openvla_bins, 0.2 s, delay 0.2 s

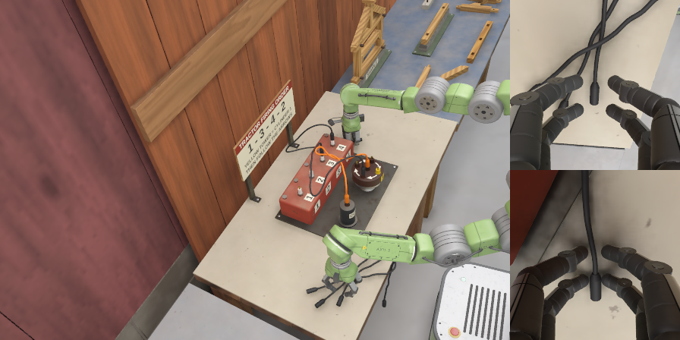R 398 -124 1975, 15 63 76, -10 -76 65, 13, tips 18 -14 147, 18 15 147, -18 15 146, -18 -15 146. L 274 364 1489, 16 67 73, 88 23 -41, 26, tips 19 21 147, 18 -21 147, -18 -21 147, -18 21 147. Base. Camera 1423, -16 -67 -73

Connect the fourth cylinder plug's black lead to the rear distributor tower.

128 128 128 128 128 128 0 128 130 128 128 126 128 128 132 128 128 125 128 128 128 128 128 128 128 52 128 128 128 128 128 128 128 128 128 128 128 128 128 128 128
